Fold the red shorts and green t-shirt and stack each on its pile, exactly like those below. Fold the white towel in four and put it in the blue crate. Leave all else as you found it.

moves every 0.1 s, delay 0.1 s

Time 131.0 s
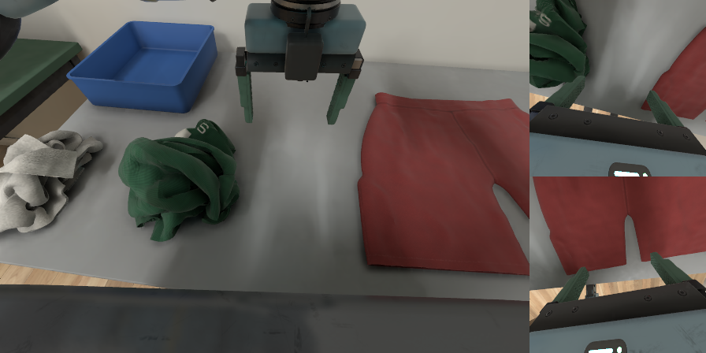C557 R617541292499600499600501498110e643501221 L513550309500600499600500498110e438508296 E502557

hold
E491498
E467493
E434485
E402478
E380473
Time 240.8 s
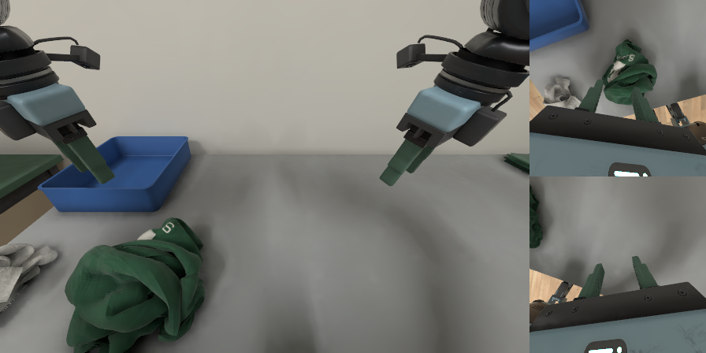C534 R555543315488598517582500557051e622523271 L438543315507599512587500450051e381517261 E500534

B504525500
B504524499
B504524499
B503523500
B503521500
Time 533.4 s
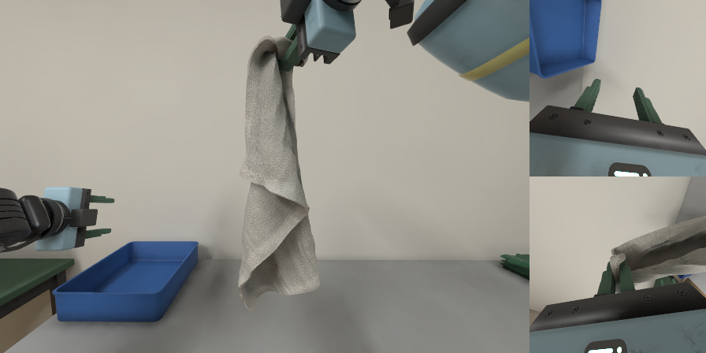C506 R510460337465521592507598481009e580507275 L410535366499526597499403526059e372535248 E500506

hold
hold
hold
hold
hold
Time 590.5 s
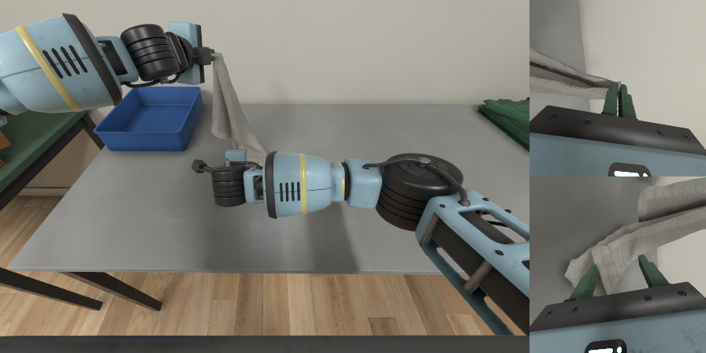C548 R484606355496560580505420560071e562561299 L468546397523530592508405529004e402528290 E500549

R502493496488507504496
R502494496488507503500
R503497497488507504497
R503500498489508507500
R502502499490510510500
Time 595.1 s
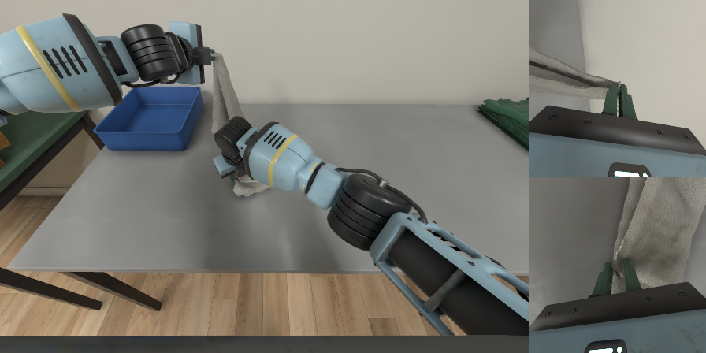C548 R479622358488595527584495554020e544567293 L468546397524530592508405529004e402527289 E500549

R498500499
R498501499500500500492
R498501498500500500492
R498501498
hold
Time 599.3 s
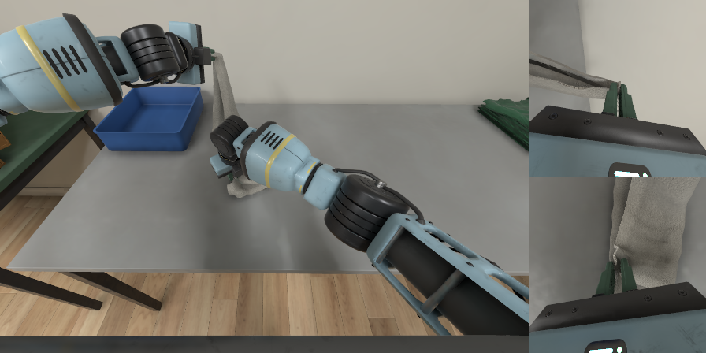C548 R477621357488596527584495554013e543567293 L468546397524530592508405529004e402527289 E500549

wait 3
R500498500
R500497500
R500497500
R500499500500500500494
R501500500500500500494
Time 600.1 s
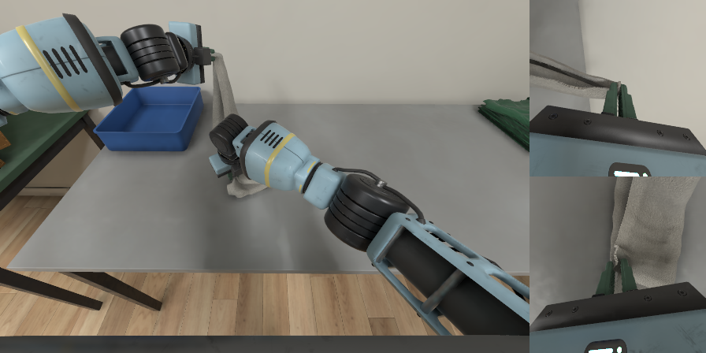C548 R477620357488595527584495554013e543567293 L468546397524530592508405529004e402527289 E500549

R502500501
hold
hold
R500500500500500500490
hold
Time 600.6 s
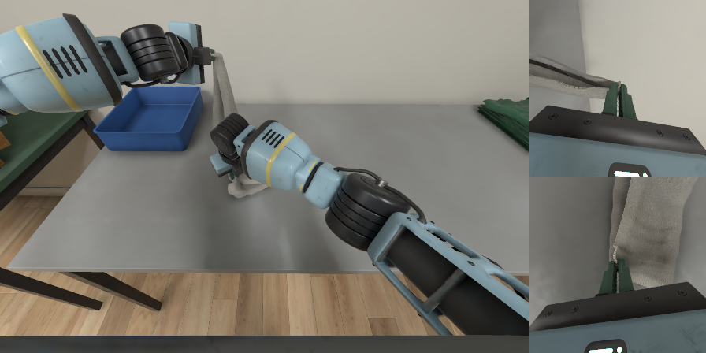C548 R477620357488595527584495554006e544567293 L468546397524530592508405529004e402527289 E500549

hold
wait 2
R501496500
R503491500
R504487500
R504485500e507492504
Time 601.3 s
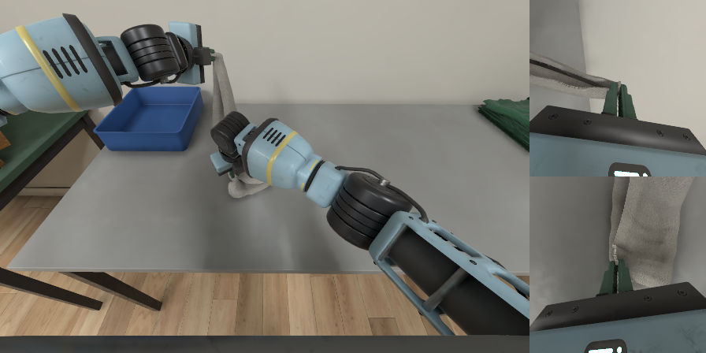C548 R478618357488595527584495553005e545567294 L468546397524530592508405529004e403527289 E500549

R504485500e507491505
R504486500
R503487500
R502488500
hold
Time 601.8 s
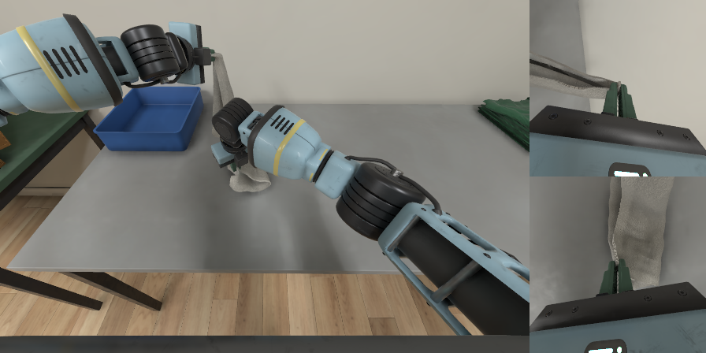C548 R480610357488595527584495554005e548563296 L468546397524530592508405529004e402527289 E500549

R501499500
hold
hold
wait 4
R498504500
R497509500
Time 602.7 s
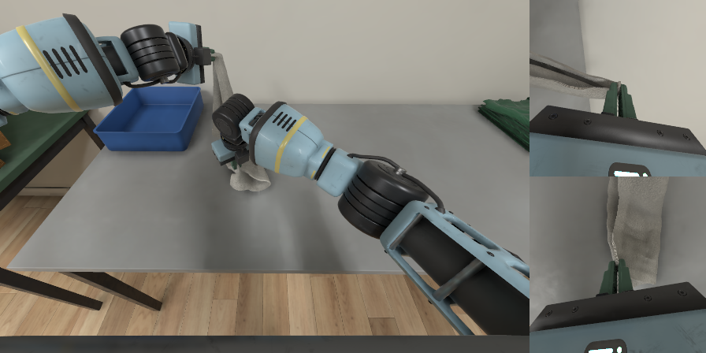C548 R481609357488595527584495553005e549563296 L468546397524530592508405529004e402527289 E500549

R497513500
R497515500
R496515500
R496515500
R496513500
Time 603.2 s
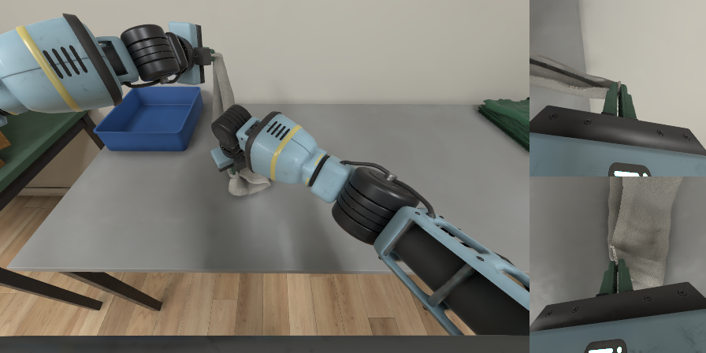C548 R479616357488596527584495553005e546565294 L468546397523531592508405530004e402527289 E500549

R497511500
hold
R500502500500499500510
R498500499500499500509
R497500498
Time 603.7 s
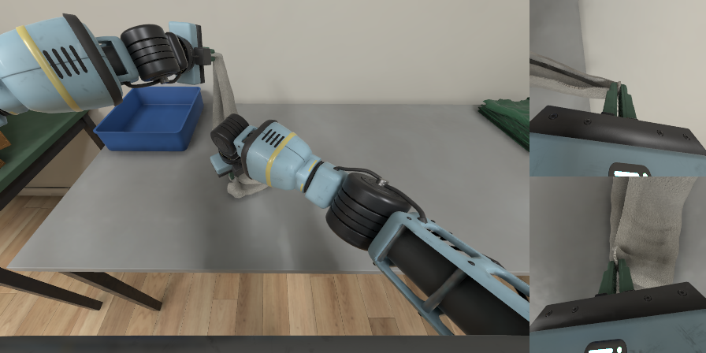C548 R477621357488596527584495554014e544567293 L468546397524530592508405529004e402527290 E500549

hold
hold
R500498500
R500496501
R503496502
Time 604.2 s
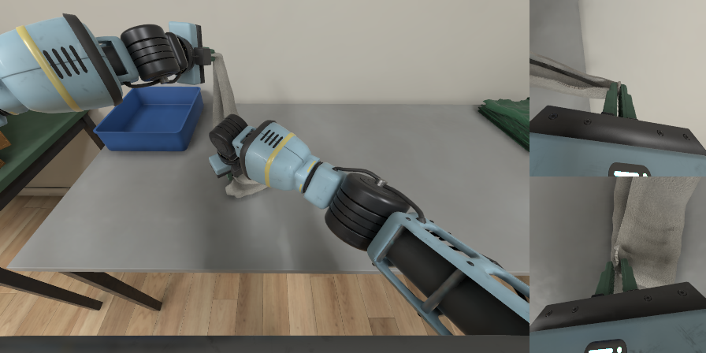C548 R477620357488596527584495554014e543567293 L468546397524530592508405529004e402527289 E500549

R506498504
R509500505
R508501505
R505503503
R502504501
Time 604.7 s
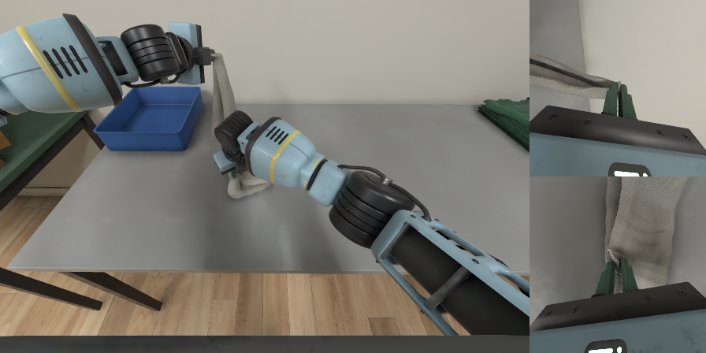C548 R480619359488596527584495554014e545566294 L468546397524531592508405529004e402527289 E500549

R500503500
hold
hold
hold
R498501499500500500493
R497502498500500500493
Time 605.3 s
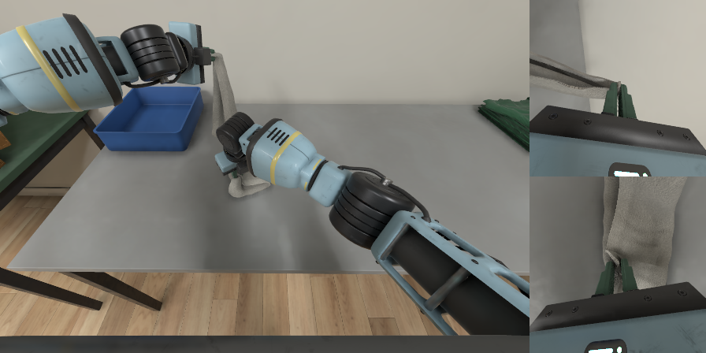C548 R480621359488596527584495554014e545567294 L468546397524530592508405529004e402527289 E500549

hold
hold
hold
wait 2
R501496500
R502491500
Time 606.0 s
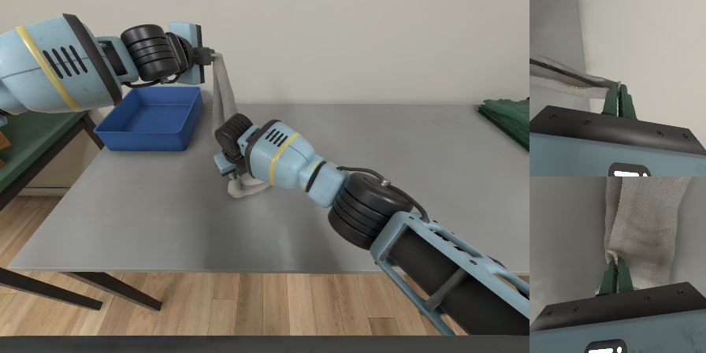C548 R480620358488596527584495554006e545567294 L468546397524530592508405529004e403527289 E500549

R503487500
R503486500
R503485500
R503485500
R503487500
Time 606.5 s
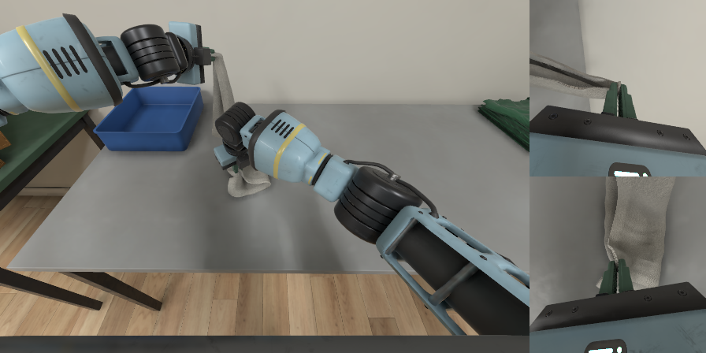C548 R481613358488596527584495554006e547565295 L468546397524530592508405529004e402527289 E500549

R503490500
R502494500
hold
hold
hold
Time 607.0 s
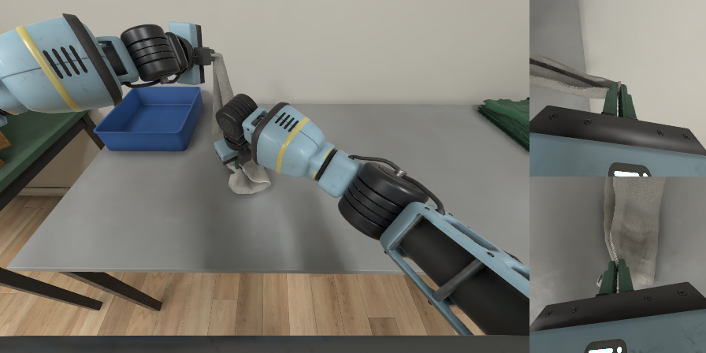C548 R482610359488596527584495554006e549564296 L468546397524531592508405529004e402527289 E500549

R500499500
R502492500501498500500
R505485499502496499500e510492504
R508480499502495498500
R510477499502494498500
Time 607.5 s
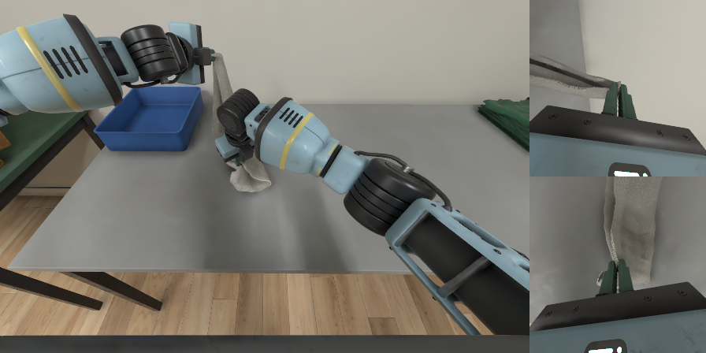C548 R483606358488595529582493557006e551562297 L468546397524530592508405529004e402528290 E500549

R511476499501492498500
R513474500502492498500
R514473500503492498500
R515473500502491498500
R517473501503490498500
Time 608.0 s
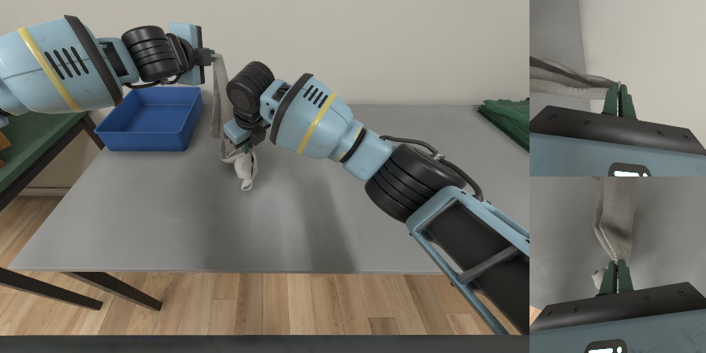C548 R490592358487594531572487568005e559557299 L468546397524530592508405529004e403528290 E500549

R518473502505490499500
R520474502506490499500
R521473503506490499500
R522474503506489499500
R523475503506489499500e527489499
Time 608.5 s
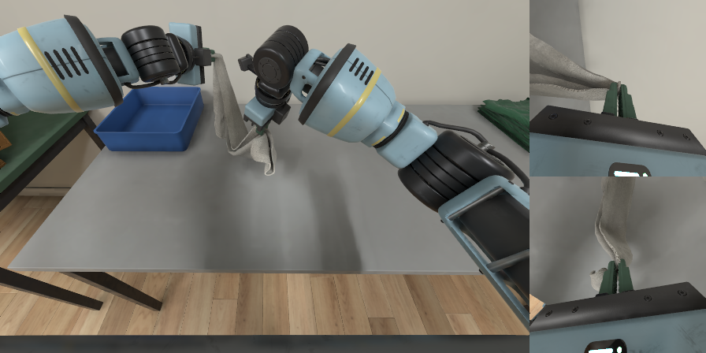C548 R501577360482591537557478579005e572553300 L468546397524530592508405529004e402528290 E500549

R524476505506490499500
R524476505506490499500
R524478505505490499500
R524479505505490499500
R523482506505491499500
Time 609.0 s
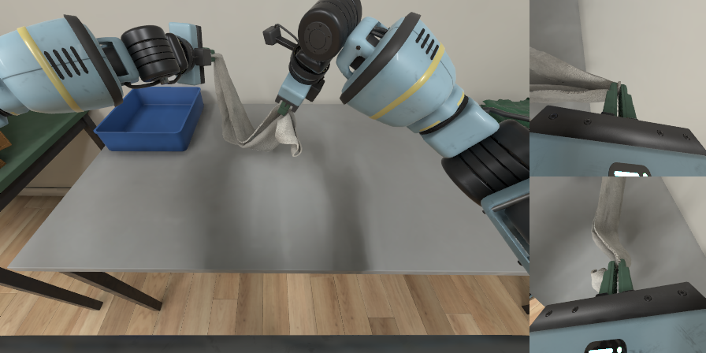C548 R515564362476587543540468586005e585548299 L468546397524530592508405529004e402528290 E500549

R523484506505492500500
R522486505505492500500
R520487504504493499500
R518489504504494499500
R515491504503495499500
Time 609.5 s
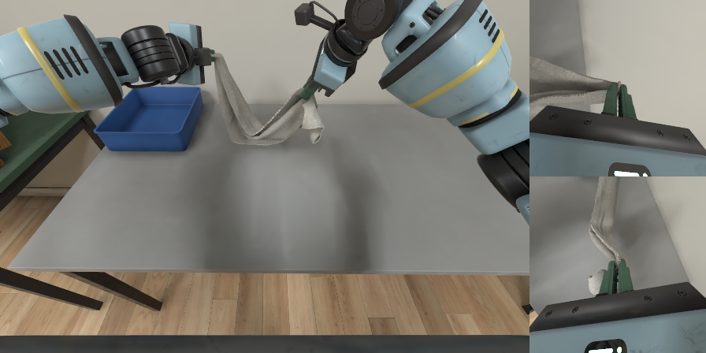C548 R526555365470583547526460588005e595546296 L468546397524530592508405529004e402528290 E500549

R509495502502497500500
hold
hold
hold
hold
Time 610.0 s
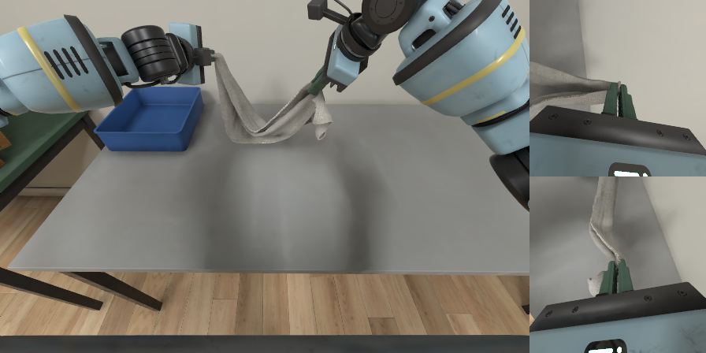C548 R530554366468582548523458588005e599545295 L468546397524530592508405529004e403528290 E500549

hold
hold
hold
hold
hold
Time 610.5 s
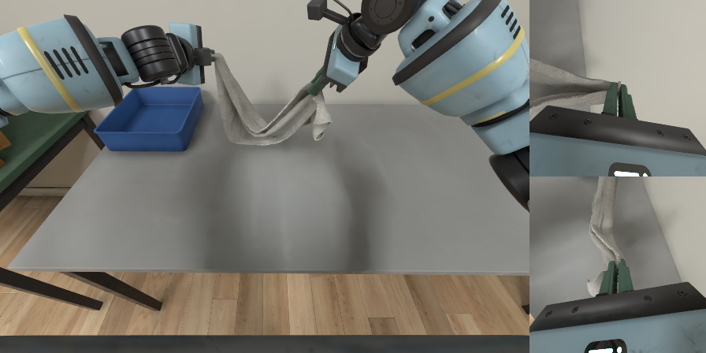C548 R530554366468582548523458588005e599545295 L468546397524530592508405529004e403528290 E500549

hold
hold
hold
hold
hold
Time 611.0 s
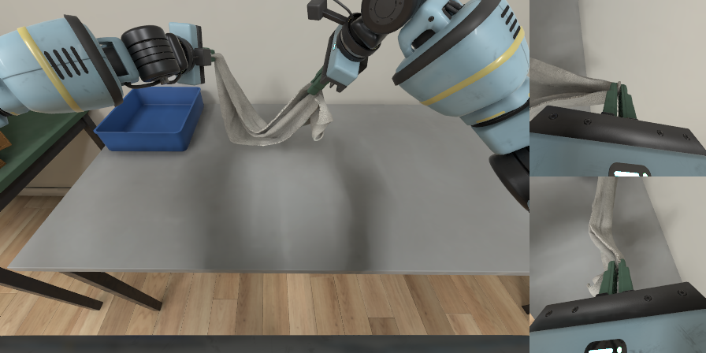C548 R530554366468582548523458588005e599545295 L468546397524530592508405529004e403528290 E500549

R503498501500498500500 L499499498499501500500
R507497501501497501500 L497499496497501500500
R510496500502497501500 L495498494496501500500
R511495499502496501500 L495498492496502500500
R513494500502496502500 L494498492495502500500
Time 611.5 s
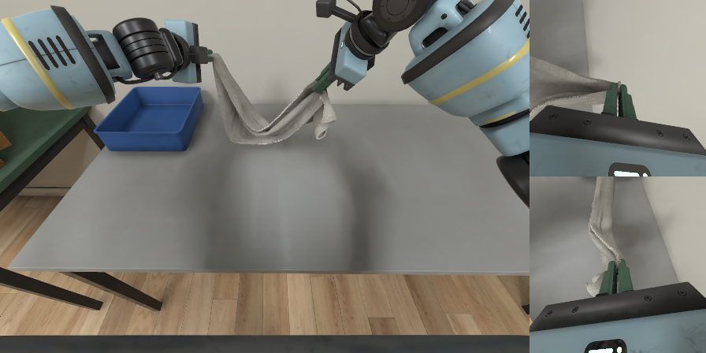C548 R533552366465581548520456588005e601546294 L466545395525534590508406534004e401526288 E500549

R513495500503495502500 L493499492494502500500e493488494
R515494500503495502500e508501497 L493497491494502500500e493487493
R516493500503495502500e514500493 L493497490493502499500e493489492
R516495500503495502500 L492498490493502499500e493492493
R516492500504494502500 L492497489494503500500e493491493
